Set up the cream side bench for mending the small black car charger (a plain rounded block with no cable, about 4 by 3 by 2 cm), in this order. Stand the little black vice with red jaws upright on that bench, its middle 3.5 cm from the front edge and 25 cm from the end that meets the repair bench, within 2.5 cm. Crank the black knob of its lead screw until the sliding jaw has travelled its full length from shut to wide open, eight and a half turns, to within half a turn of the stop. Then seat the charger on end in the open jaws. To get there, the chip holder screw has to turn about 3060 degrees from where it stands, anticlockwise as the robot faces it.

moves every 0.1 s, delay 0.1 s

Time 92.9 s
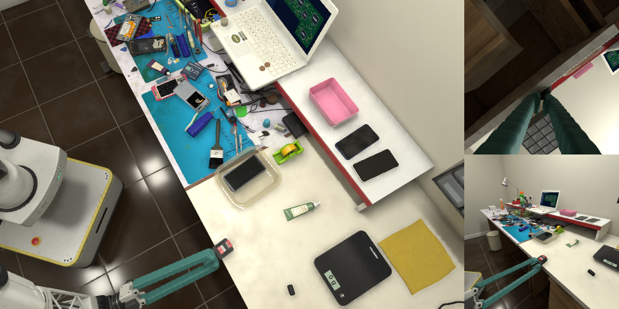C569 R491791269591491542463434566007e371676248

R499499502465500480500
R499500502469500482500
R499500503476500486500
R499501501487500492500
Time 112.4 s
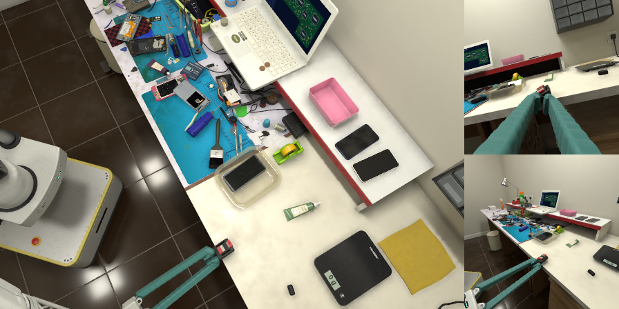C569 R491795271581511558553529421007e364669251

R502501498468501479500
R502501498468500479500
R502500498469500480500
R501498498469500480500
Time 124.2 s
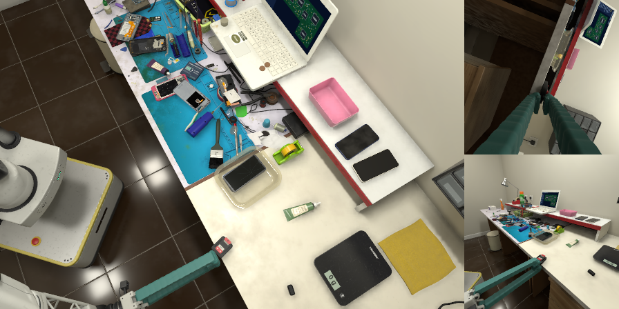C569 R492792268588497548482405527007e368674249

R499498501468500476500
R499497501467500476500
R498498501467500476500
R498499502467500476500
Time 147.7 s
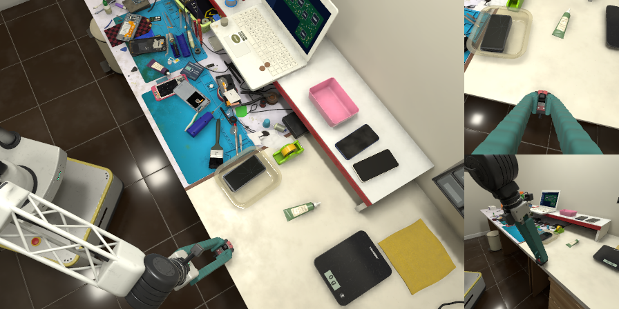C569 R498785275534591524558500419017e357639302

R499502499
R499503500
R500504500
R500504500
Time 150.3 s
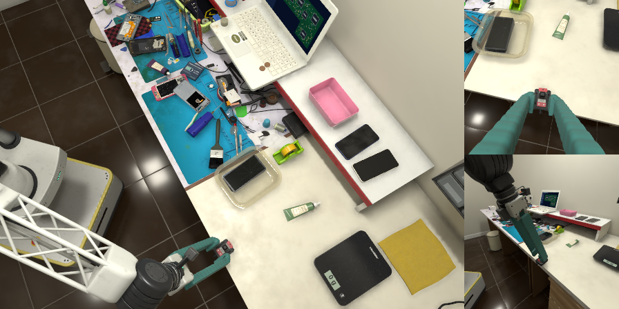C569 R495780273534591525559500419034e353637301

R480464485502500497500
R478464484502500497500
R478466484503500497500
R481471486503499497500
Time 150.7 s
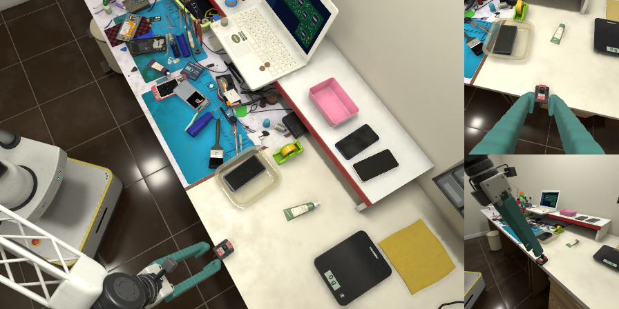C569 R487765267538589527559500419034e342632301

R485478489
R490484493501500499500
R495491497
R498497498
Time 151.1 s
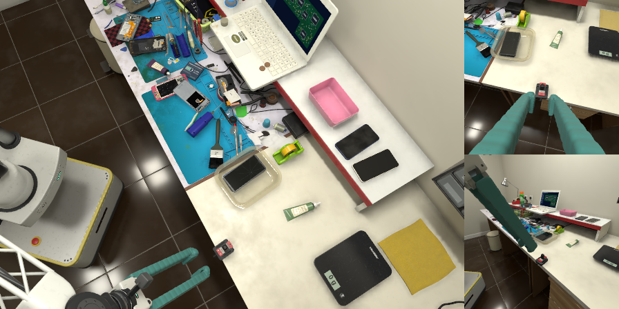C569 R480755262541586530559500419034e335629300

hold
hold
hold
hold
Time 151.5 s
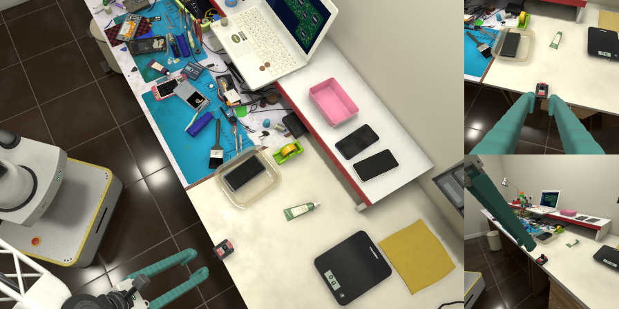C569 R480754262541586530559500419034e335629300

hold
hold
hold
hold
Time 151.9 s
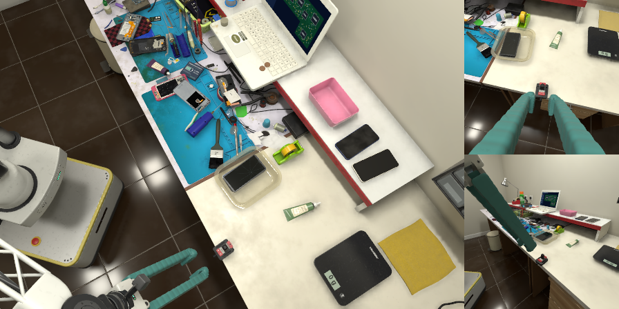C569 R480754262541586530559500419034e335629300

hold
hold
hold
hold
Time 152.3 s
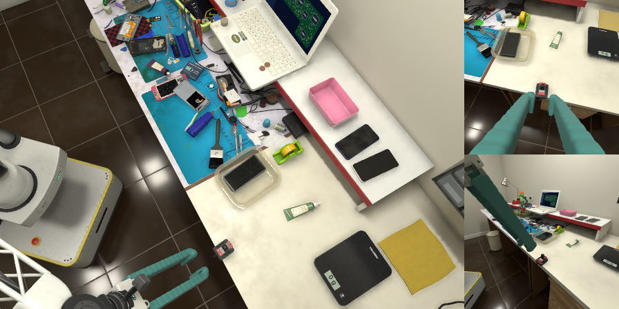C569 R480754262541586530559500419034e335629300

done
